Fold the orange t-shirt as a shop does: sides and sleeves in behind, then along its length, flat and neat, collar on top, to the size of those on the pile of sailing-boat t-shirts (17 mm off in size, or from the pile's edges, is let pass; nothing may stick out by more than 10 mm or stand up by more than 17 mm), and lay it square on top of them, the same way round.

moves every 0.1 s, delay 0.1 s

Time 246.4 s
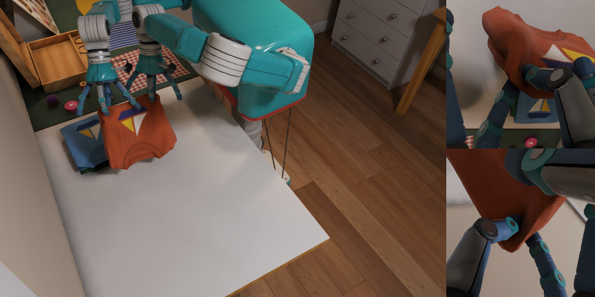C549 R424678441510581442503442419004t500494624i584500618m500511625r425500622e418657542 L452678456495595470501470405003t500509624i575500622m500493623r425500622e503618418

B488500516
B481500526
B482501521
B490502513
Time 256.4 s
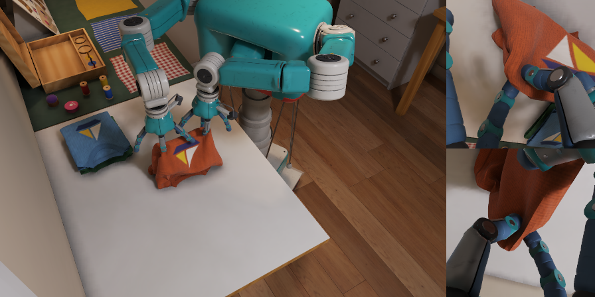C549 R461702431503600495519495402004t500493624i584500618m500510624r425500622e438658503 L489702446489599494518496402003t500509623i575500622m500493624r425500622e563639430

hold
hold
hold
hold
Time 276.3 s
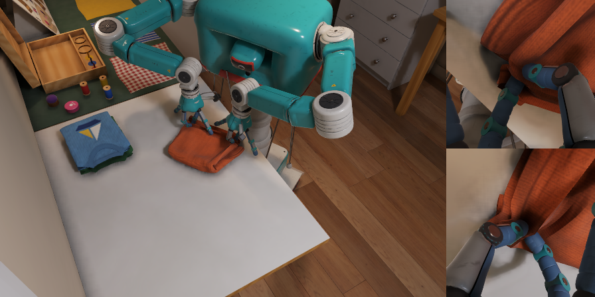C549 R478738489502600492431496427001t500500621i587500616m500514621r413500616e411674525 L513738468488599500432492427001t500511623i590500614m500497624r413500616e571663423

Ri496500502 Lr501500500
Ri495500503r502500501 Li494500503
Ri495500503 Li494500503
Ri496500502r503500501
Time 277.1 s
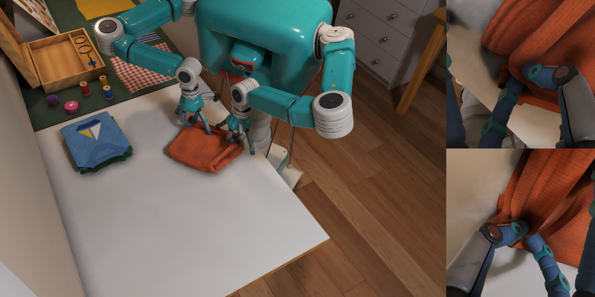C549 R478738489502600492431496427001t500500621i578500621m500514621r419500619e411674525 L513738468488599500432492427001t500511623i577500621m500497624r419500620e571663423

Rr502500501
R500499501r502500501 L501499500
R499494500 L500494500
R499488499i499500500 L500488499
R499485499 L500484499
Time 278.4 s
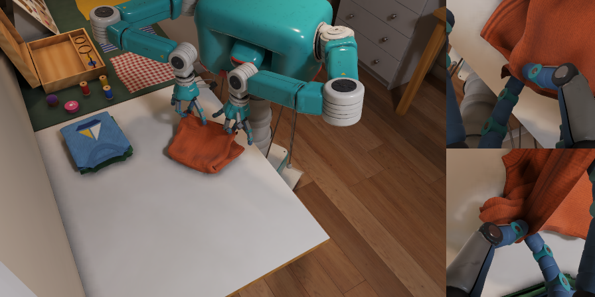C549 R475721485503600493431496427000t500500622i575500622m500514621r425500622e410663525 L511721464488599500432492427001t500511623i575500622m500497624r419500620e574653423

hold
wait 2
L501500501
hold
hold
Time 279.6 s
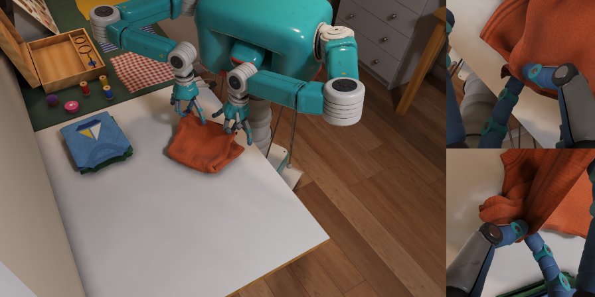C549 R474720483502600493431496427000t500500622i575500622m500514621r425500622e410663525 L510720463488599500432492427001t500511623i575500622m500497624r419500620e575652423

R491482486 L492482485
R489480483 L490480483
R487477478 L486477478e499488503
R485476474 L485476474
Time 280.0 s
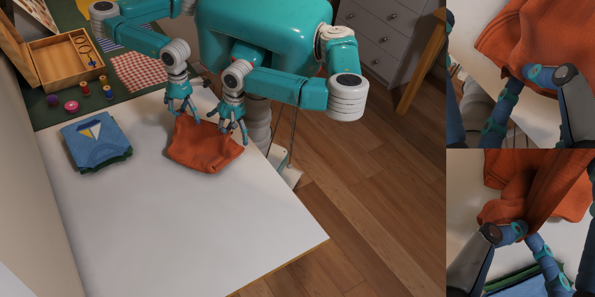C549 R469712476503600493431496427000t500500622i575500622m500514621r425500622e411659525 L506712455488599500432492427001t500511623i575500622m500497624r419500620e576649424

R485476473 L485476473
R483480472500500501500 L484480472
R481484469499500501500 L481484469
R480488467499500501500e510493490 L480488467499500501500
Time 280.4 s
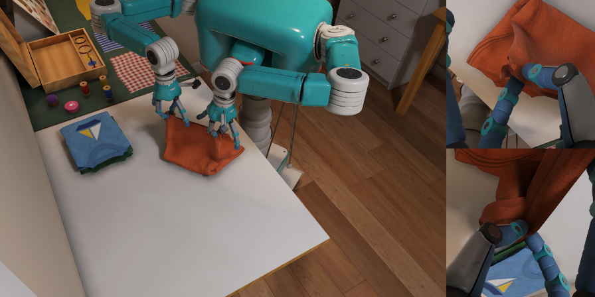C549 R462703464502600493432496427000t500500622i575500622m500514621r425500622e413655523 L498703443488599501432492427001t500511623i575500622m500497624r419500620e575645425

R480489466499500501500 L480489466
R482493469498500502500 L481494469498499501500
R483501472497500503500 L483502473498499502500
R485506474497500503500 L484507475498500503500
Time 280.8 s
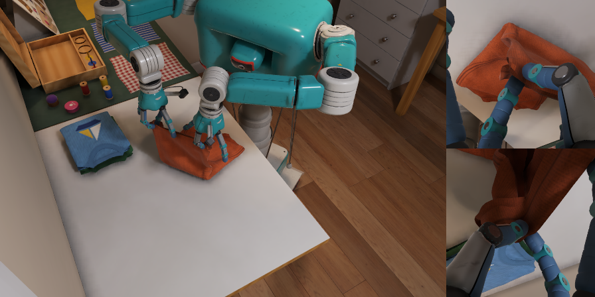C549 R454700451501600491432494427000t500500622i575500622m500514621r425500622e418653519 L491700430487599499433491427001t500511623i575500622m500497624r419500620e569646426

R486508474497500502500 L485508474497500503500
R485508475497500502500 L485508475497499502500
R484508476498500503500 L485509475497499502500
R486510477497500503500 L486511477497500503500
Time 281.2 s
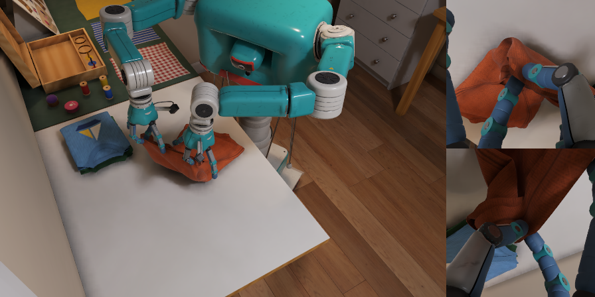C549 R446704438497599487432489428000t500500622i575500622m500514621r425500622e422655514 L482704417484599495434486426001t500511623i575500622m500497624r419500620e564650427

R489514479496500504500 L488515479497500504500
R489518481496500504500 L489518481496499505500
R489519481496500504500 L489519482496499505500
R489519481495500504500 L489519482496499504500
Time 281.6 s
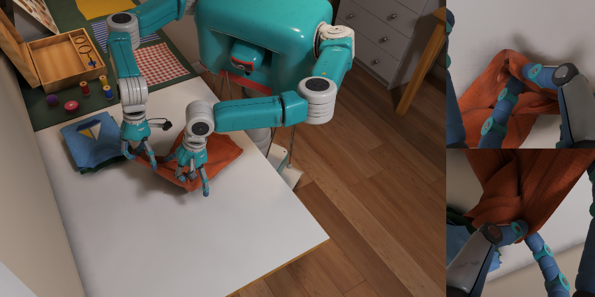C549 R441710430492598483433483428000t500500622i575500622m500514621r425500622e427659509 L478710408479597491435480427001t500511623i575500622m500497624r419500620e559655428

R489518481495500504500 L489519482495499504500
R490520483496500504500 L490520484495499504500
R493522486496500504500 L492522486496499504500
R494524489496500504500 L493524489497499504500
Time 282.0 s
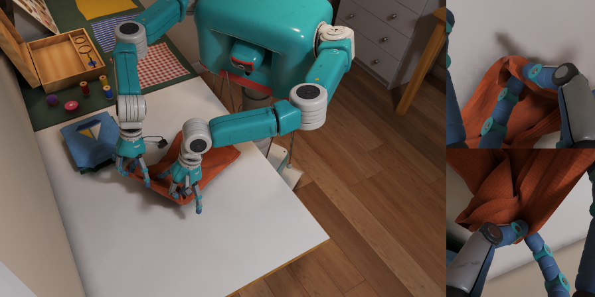C549 R436721420486596477434474430000t500500622i575500622m500514621r425500622e433665505 L472721400473595484438470428001t500511623i575500622m500497624r419500620e556661429

R493524490496500504500 L493525490497499504500
R495517492 L495517492
R498507497499500501500 L499507496498500501500
hold
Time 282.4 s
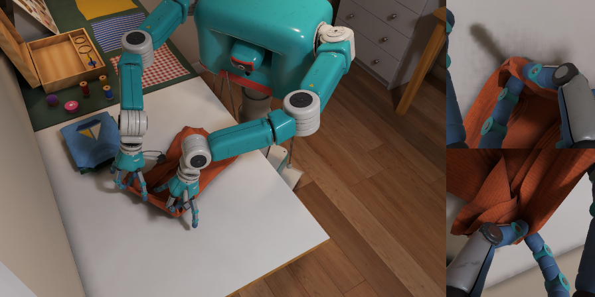C549 R433730416482595473435468431000t500500621i575500622m500514621r425500622e437671503 L470730395469593481439465428001t500512623i575500622m500497624r419500620e553668430

R501497501
hold
hold
hold
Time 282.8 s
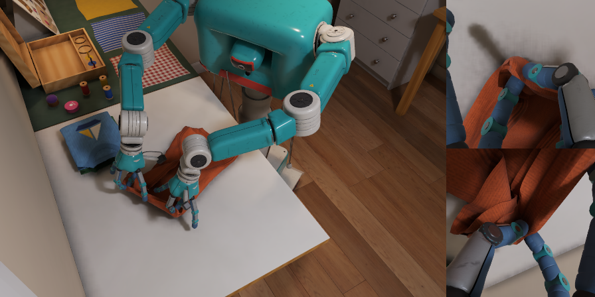C549 R433730416482595473435468431000t500500621i575500622m500514621r425500622e437671503 L470730395469593480439465429001t500512623i575500622m500497624r419500620e553668430

hold
R501497501 L500497501
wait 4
R499503498 L499502499
R497507496499500501500 L498507496500500501500
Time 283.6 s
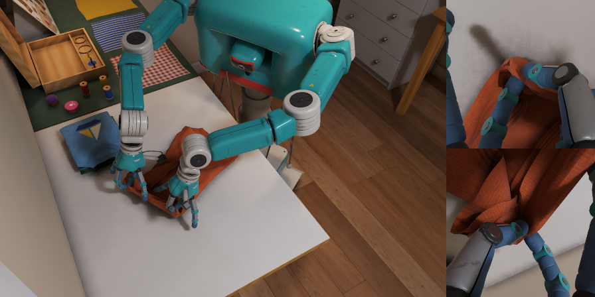C549 R434730416482595473435468431000t500500621i575500622m500514621r425500622e437671503 L469730395469593480439465429001t500512623i575500622m500497624r419500620e553668430

R497509494 L497510495
R497508495499500501500 L498509495499499501500
R499504497 L499504498
hold
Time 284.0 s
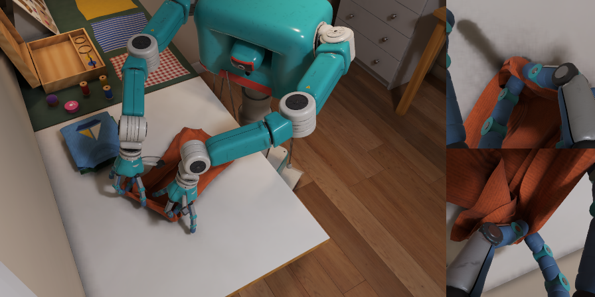C549 R432734414481594472435467431000t500500621i575500622m500514621r425500622e442674501 L468734393468593480440464429001t500512623i575500622m500497624r419500620e551671431

L500498500
R501499501
hold
hold
hold
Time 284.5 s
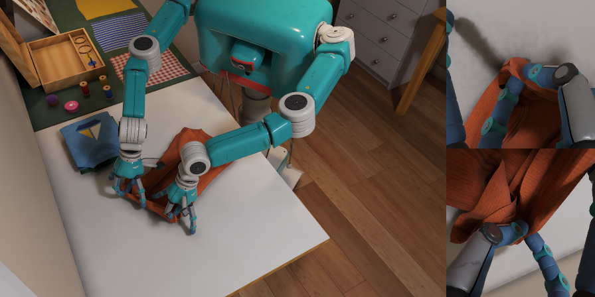C549 R432734413481594472436466431000t500500621i575500622m500514621r425500622e443674501 L468734393468592479440463429001t500512623i575500622m500497624r419500620e551672431

hold
R500498500499500501500t500503498i502500499m500493497r498500499 L500498500499500501500t500494496i503500499m500510493r498500498
R499497499t500491501i510500495m500501500r490500495 L499498498t500502499i509500496m500497498r494500496
R499497498498500502500t500478502i514500492m500509501r487500493 L499498497498500501500t500512500i515500492m500482499r489500492
R499497497498500502500t500478501i516500490m500513502r484500490 L499497498498499502500t500515501i515500491m500477500
R499498498498500502500t500481501i513500491r487500491 L499497499498499502500t500513501i513500491m500478500
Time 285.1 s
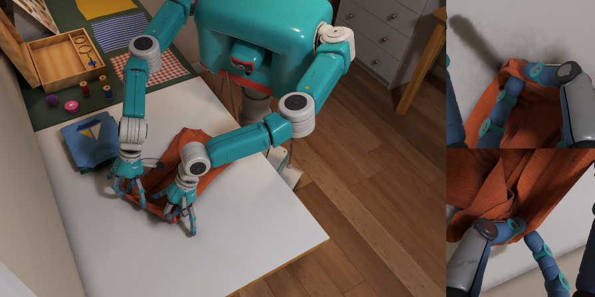C549 R432734413479593470436464432009t500493622i582500618m500515621r418500618e443674501 L467734392467592478441461429007t500515622i582500619m500494623r416500618e551672431

R499498498498500502500i509500493r490500493 L499497498498500502500t500506500m500487500
R498498498498500502500 L498498498498500502500i505500496m500494500
R499497498498500502500t500498500 L499498497498499502500
R498497496497500503500 L498497496497499503500
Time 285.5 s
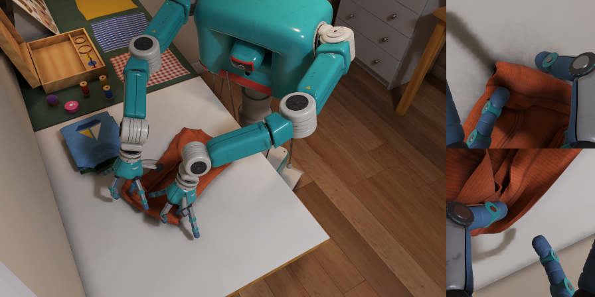C549 R431734411476592468437460433039t500474623i595500610m500526623r404500609e443674501 L467733391464590475443458430039t500527623i595500610m500474623r411500615e551672431

R496496493495499504500r499500499 L496496494496499504500
R496496492495499505500 L495497492495499505500
R495496492495500505500 L495497492495499505500
R496495493496500504500 L496496493496498505500
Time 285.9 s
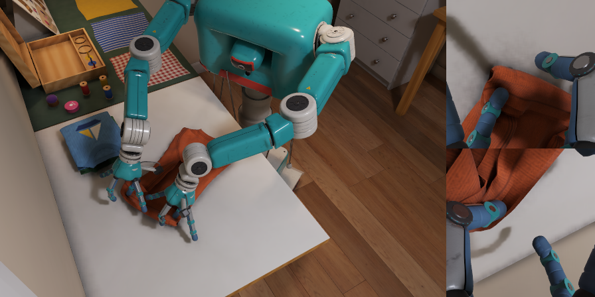C549 R429733408472588462440453435040t500474623i596500609m500526623r405500609e443674501 L465732388460586469446451432040t500527623i595500609m500473623r411500614e552672431

R496494493496500504500 L496495493497498504500
R496494493496500504500 L496494493497499503500
R497493494497499503500 L496493494497500503500
R498485498 L499485497
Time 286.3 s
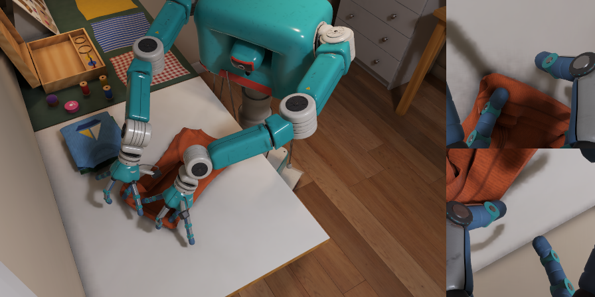C549 R427731405467584458443447438040t500473623i596500609m500526623r405500609e446675500 L463731385456583465451445433040t500527623i595500609m500473623r411500614e552672431

R501477502500500500500e491484501 L501477502500500500500
R502473504501501499500 L502473504501500498500
R502473507502500498500 L505472505502501498500
R500471515504500496500 L514469506503501497500
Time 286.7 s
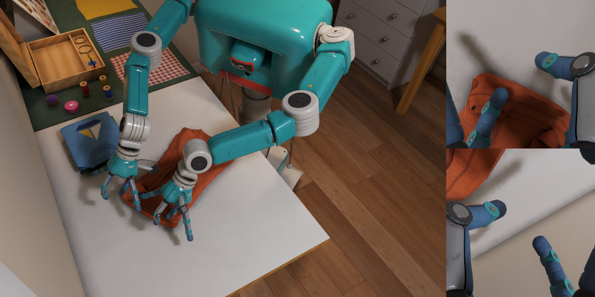C549 R426723405466584457444445438040t500473623i596500609m500526623r405500609e444669500 L463723384455582464451444434040t500527623i595500609m500473623r411500614e553668430

R496468524505501494500 L523468508505501495500
R494466529506501494500 L527466510506502494500
R494466530506500494500 L528466510506502494500
R495468529506500494500 L528467509506502494500
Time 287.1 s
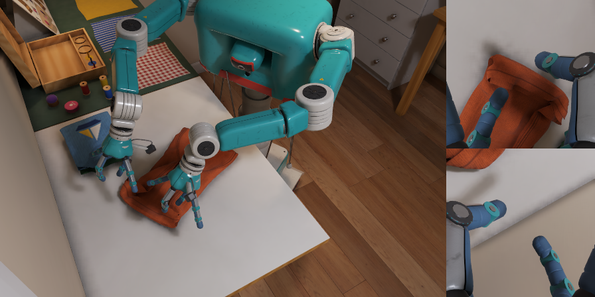C549 R425710413472589463440454435040t500473623i596500609m500526623r405500609e432660506 L471710387460587470446451431040t500527623i595500609m500473623r411500614e560659427

R495467529506500494500e481479516 L528467509506502494500
R495467529506501494500e484479516 L528466509506502494500
R495469528506501494500 L526468508505501494500
R497480517 L516481505503501496500
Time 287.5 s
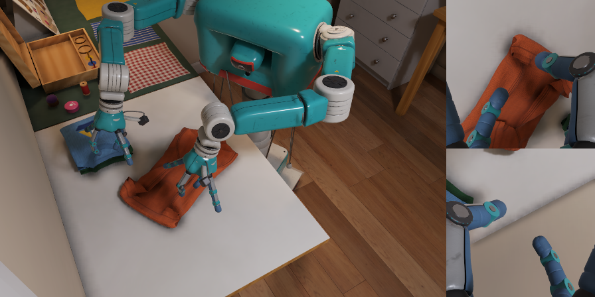C549 R423697426480593471436465432040t500473623i596500609m500526623r405500609e423651513 L483696391467592479441462429040t500527623i595500609m500473623r411500614e569650425

R499492506
L501499500
hold
R503500502501500500500t500504500m500496500r499500499 L499499502t500496500m500504500r493500494
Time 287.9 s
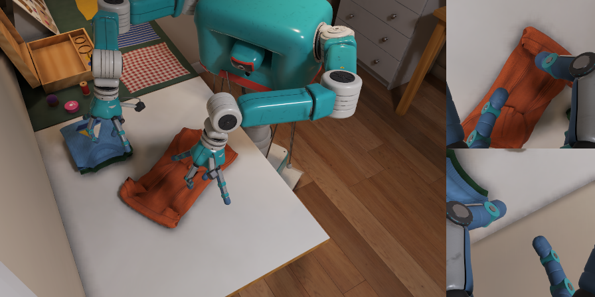C549 R422692430483595474435469431040t500473623i596500609m500526623r405500609e421649516 L487692392470594481439466428040t500527623i595500609m500473623r411500614e571648425

R514504510502498499500t500505500m500495500 L495504505500498499500
R526510519504496498500t500505500m500495500 L491510508501496497500t500496500m500505500
R532512524504496498500t500505500m500495500 L489512511501496496500t500496500m500505500
R533512524504496498500t500505500m500495500 L489511511501496496500t500496500m500505500
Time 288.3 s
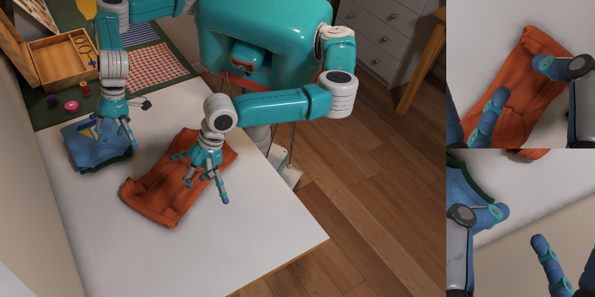C549 R426694433484596476436471429033t500477623i596500609m500523623r405500610e419650518 L486694393472594481440467427034t500523623i595500609m500476623r407500612e568648426

R533512524505495498500t500505500m500495500e496501503 L490512510501496497500t500496500m500505500
R533512523505495498500t500505500m500495500e498502501 L489512510501495497500t500496500m500505500
R533512524505496498500t500505500m500495500e498504501 L489512510501495496500t500496500m500505500
R533513524505496498500t500505500m500495500e499505500 L489511510501496496500t500496500m500505500
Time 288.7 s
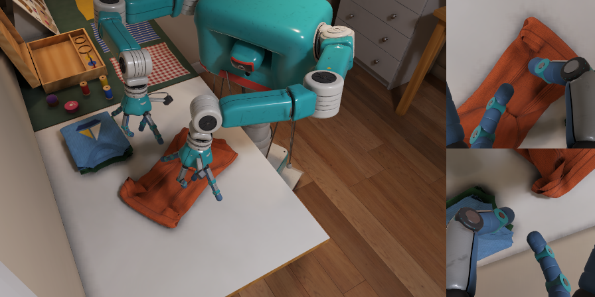C549 R443700444489598482441479422021t500484623i596500609m500517623r405500610e417651520 L480700398479596482444473422023t500518623i595500609m500482623r406500610e561650428

R532513523505496498500t500505500m500494500e501504498 L489512511501496497500t500496500m500505500
R533512523505495497500t500505500m500494500e501504498 L489512511501496497500t500496500m500505500
R533512524505495497500t500505500m500494500 L489512510500496496500t500496500m500505500
R533513523505496498500t500505500m500494500 L489513511501496496500t500495500m500505500
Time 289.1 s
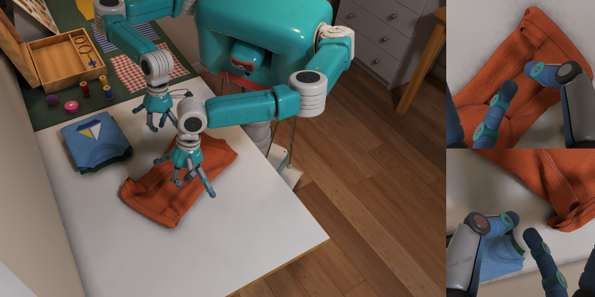C549 R455706453492599488445485418011t500489623i596500609m500513624r405500610e417652519 L476705401484597482447476419014t500514623i595500609m500487623r406500610e553653431

R532516516504498498500t500505500m500494500 L487516512502497498500t500495500m500505500
R530520510503499498500t500502499m500497498 L486520514503499498500t500495500m500506500
R528522507t500505497i498500502m500492495r500500499 L485521515503500498500t500495500m500506500
R529522507502500499500t500509495i496500504m500487492r503500502 L484521515503500498500t500495500
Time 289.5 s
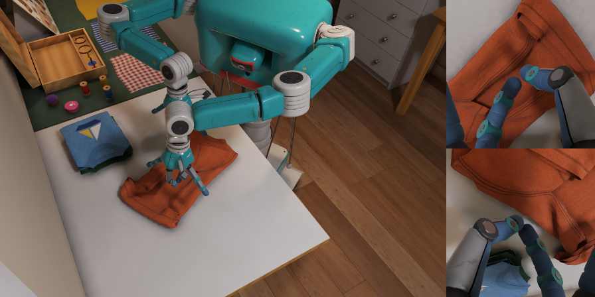C549 R470714461496600494448493415000t500495624i596500609m500506624r405500610e420656515 L470714407490598484450481416002t500508623i595500609m500493624r406500610e544657436

R530521507503500498500i495500504m500487493r505500504 L484521515502500499500t500498499m500505498
R529521507503500498500t500504499i495500504m500494498r505500504 L485522515502500499500t500493496i499500501m500511493r501500500
R528522507502500499500t500503499i495500504m500495498r501500501 L485522515503500498500t500496498i497500502m500508496r502500502
R527520507502500499500t500503498i495500504r498500499 L485520515503500498500i497500503r502500502
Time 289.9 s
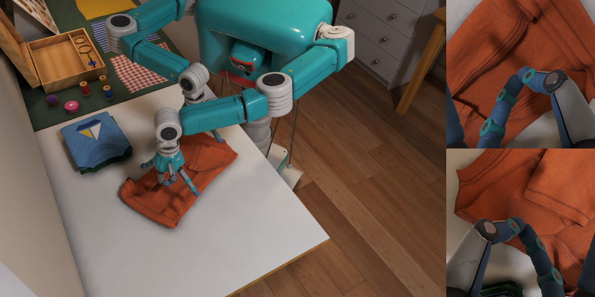C549 R483724464499600498448498414000t500496623i591500613m500505623r412500615e426663510 L463724413493599488449486415000t500505623i595500610m500496624r406500610e535664443

R517512505501500499500t500503498i496500503m500495497 L491511510i497500502r501500501
Ri499500501 Li496500503m500507496
Rt500503498i501500499r498500498 L500499500m500506496
Li496500503
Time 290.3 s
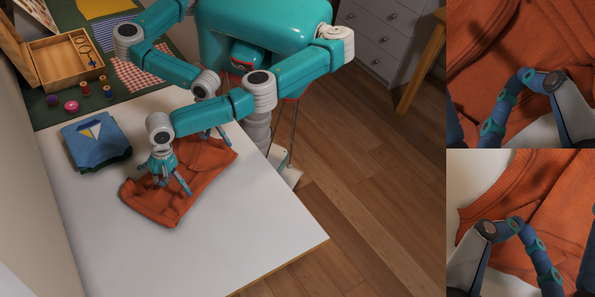C549 R490730466500600500448500414000t500495623i587500616m500505623r412500615e431667507 L459729417495599491449489415000t500505624i592500612m500496624r408500613e528669451

Ri502500498 Lt500496497
R501500501t500503498 L501500500
R503511505497500501500e500502500 L503509500497500502500t500497498
R505521508495500502500m500496497r496500497 L505518502494500504500t500497498
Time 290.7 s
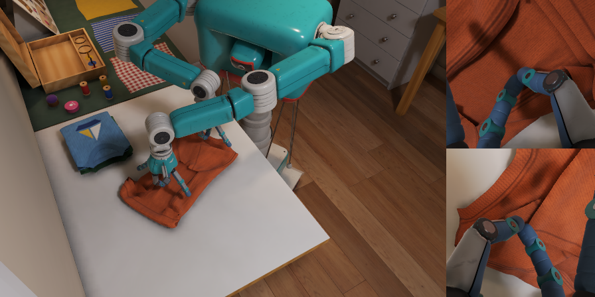C549 R490730466500600500448500414000t500495623i586500617m500505623r413500616e430667507 L459730417495599491449489415000t500505623i588500615m500495624r408500613e527669452

R504518506497500502500 L505515502495500503500r501500501
R502510503t500502498 L503508502t500497498i499500500
R500506502t500504498m500494497 L500503502m500505497
R501505502t500508496i503500498m500489494r499500499 L500502500t500495497m500508496
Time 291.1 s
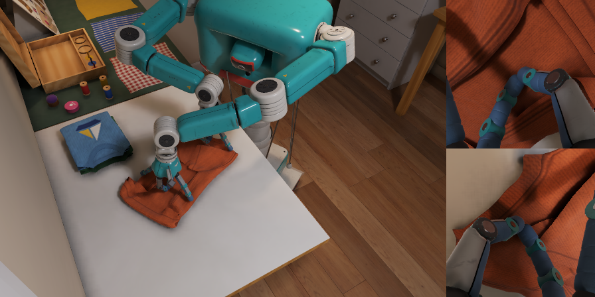C549 R492737468497600496448495415000t500495623i586500617m500505622r412500615e431669506 L460736417491598485449482416000t500506623i587500616m500496623r409500613e533671445

R503502505i501500499m500488494r501500501 L498500496498500501500t500492495i498500502m500513493r502500501
R506499510i499500500r502500501 L495499493496500502500i496500503r503500502
R507499513i498500501r502500501 L494498491496500503500t500492496i494500503m500513493r504500503
R507499513t500508496i496500503m500488493 L495498490496500503500t500492496i495500503r506500504
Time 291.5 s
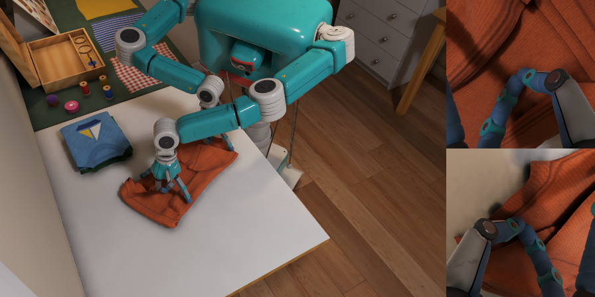C549 R493739470497600496448495415000t500496623i586500616m500505623r414500617e431671506 L459737416490598482450479416000t500505622i585500617m500496623r411500615e532671446

R507499512i494500503r504500502 L495499491495500503500t500491496i495500503m500514493
R508499512i495500503r505500503 L494499491495500503500i495500503r503500502
R508499513i498500501r505500503 L495498491495500503500i496500502m500514492r503500502
R507499512i497500501r505500502 L495498491496500503500i498500501r503500502
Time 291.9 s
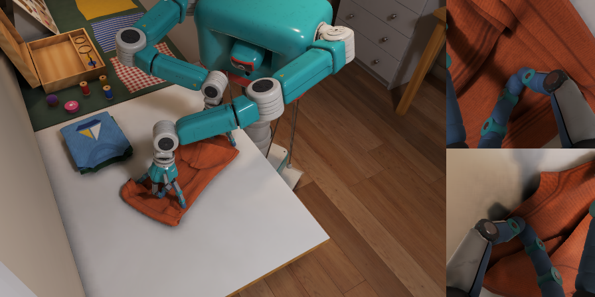C549 R496739475497600496448495415000t500496623i581500620m500505623r417500618e432671506 L456737411485596476451472418000t500505623i579500620m500497624r416500618e531672447

R504499508 Li499500500r502500501
R502499503r503500501 L499499499499500500500i499500500
Ri497500501r503500501
Li499500500r501500500
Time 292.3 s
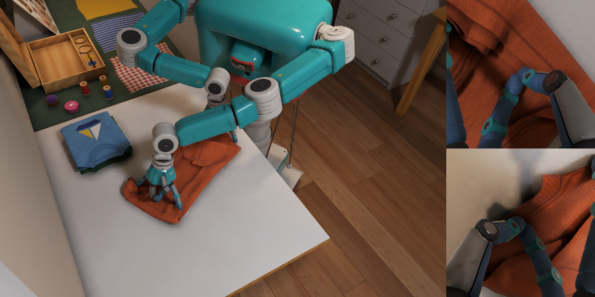C549 R498739479497600496448495415000t500496623i578500621m500505623r422500621e432671506 L455737408483595472451468419000t500505623i576500621m500497624r419500620e530673449

Ri498500501 Lr502500501
Lr503500501
R501500501 Lr503500502
Lr503500501
Lr503500501
R500500500 Lr501500500
Lr502500501
hold
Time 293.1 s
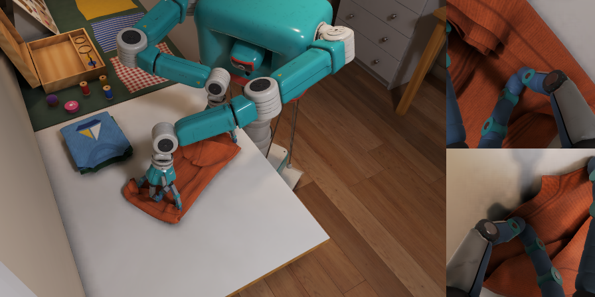C549 R498739478497600496448495415000t500496623i576500622m500505623r425500621e432671506 L455737408483595472451467419000t500505623i576500621m500497624r423500621e530673449

hold
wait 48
R499494498
R497488495501500499500
R493490488502500499500
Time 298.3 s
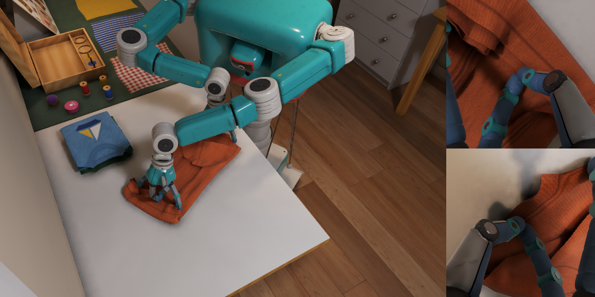C549 R498738478497600496448495415000t500496623i575500622m500505623r425500621e432671506 L455737408483595472451467419000t500505623i576500621m500497624r424500622e530673449

R490496483502500499500
R492501487
R497504496
R500505500
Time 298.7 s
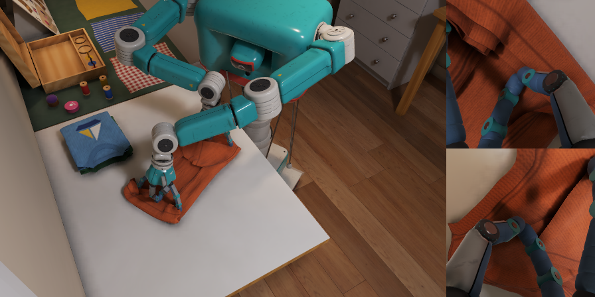C549 R494737472499600498448498414000t500496623i575500622m500505623r425500621e431670507 L455737408483595472451468419000t500505623i576500621m500497624r424500622e530673449

R500505500
R500505500
R500505500
hold
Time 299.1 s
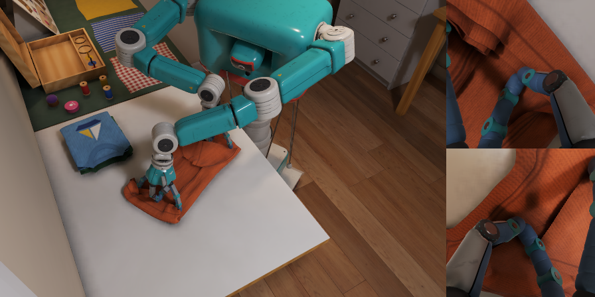C549 R494739472499600498448498414000t500496623i576500622m500505623r425500621e431672507 L455737408483595472451467419000t500505623i576500621m500497624r424500622e530673449

hold
hold
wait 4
R503503505 L499499498499500501500
R505503510e501498499 L498499496498500502500
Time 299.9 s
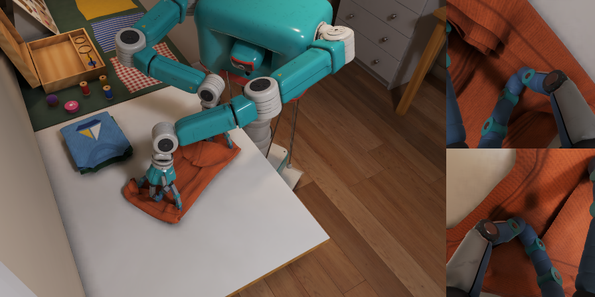C549 R494739472499600498448498414000t500497623i576500622m500505623r425500621e431672507 L455737408483594472451467419000t500505623i575500621m500497624r424500622e530673449

R507503513 L497499495497500502500
R507503513 L497498495497500501500
R507503513 L497498496497500501500
R507503514 L497499496497500502500
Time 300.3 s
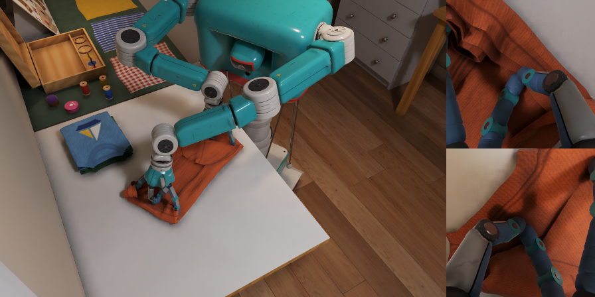C549 R497739476499600497448497415000t500497623i576500622m500505623r425500621e431671506 L453737406481593468452463420000t500505623i576500621m500497624r424500622e529674450

R508503514 L498499495497500502500
R508503514 L498499495497500502500
R508503514 L497499496497500502500
R508503515 L497499495
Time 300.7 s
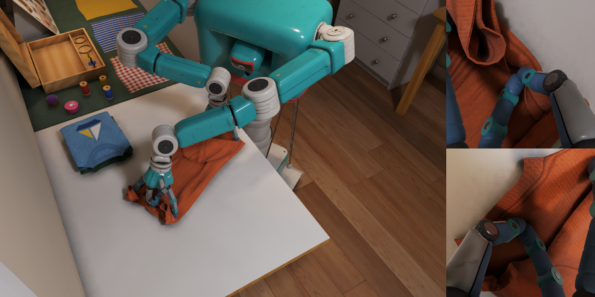C549 R500739481499600497448497415000t500497623i576500622m500505623r425500621e432671506 L452737404478591464453458422000t500505623i576500621m500497624r424500622e529674450

R507503515 L498498495498500501500
R506503513 L498498496497500501500
R505503509
hold
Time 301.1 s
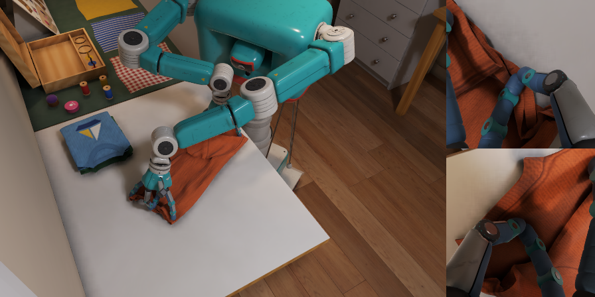C549 R502739485499600498448497414000t500497623i576500622m500505623r425500621e433672505 L451737401477589461454455424000t500505623i575500621m500497624r424500622e528675452

hold
hold
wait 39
R501494503 L500489500
R501484503 L499479499
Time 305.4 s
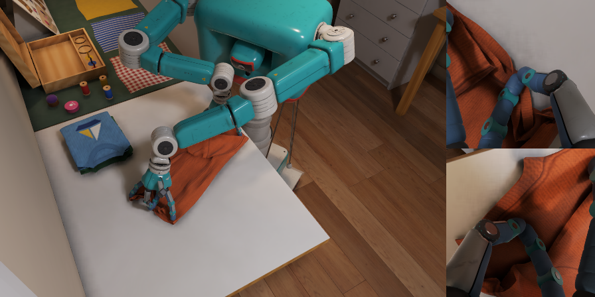C549 R502739486499600498448497414000t500497623i576500622m500505623r425500621e434672505 L451737401477589461454455424000t500505623i575500621m500497624r424500622e527676453

R501476501 L499474498
R499475500 L501475499
R491477500t500504497i505500498m500492495r495500498 L513477499502500499500t500495496i505500498m500508494r495500497
R483478500t500501499i512500494m500497498r487500493 L526477499504500498500t500497498i511500494m500503497r488500494
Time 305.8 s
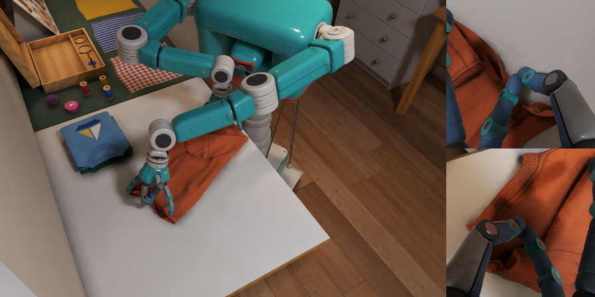C549 R503732486499600498448498414000t500496623i576500622m500505623r425500621e433667505 L450729401477589461454455424000t500505623i575500621m500497624r425500622e528670451

R478478501501500500500t500490500i515500491m500509500r483500490 L534477499505500497500t500508500i515500491m500491499r480500487
R476477501t500492500m500507500r485500490 L536476501506500497500
R476476500t500491500i506500495m500509500r489500492 L536476501506500497500t500508500i510500493m500491500
R476475500501500500500t500493501i505500496m500507501 L537475500506500496500t500507500i507500495m500492500r497500497
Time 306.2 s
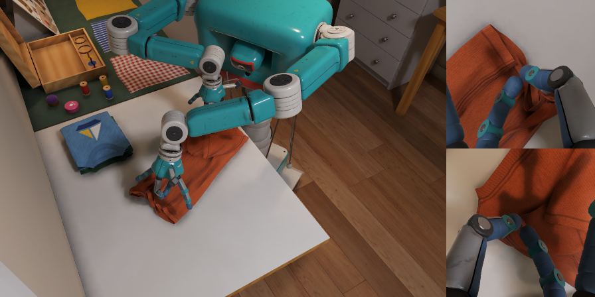C549 R493722486499600499448499414006t500490623i589500615m500509622r410500613e425662510 L463719400480592467452462421005t500510623i588500614m500492623r408500612e543659437

R476475500t500492500m500509500 L537475500506500496500t500507500i505500496m500491500r497500497
R476477501t500489500i504500497m500512500 L536476500506500496500t500512500i503500497m500487500r497500497e529482488
R476482500500500499500t500491500i503500497 L539481502507500497500r497500497e534482489
R476488500499500498500i503500497 L543488505507501499500e541488487
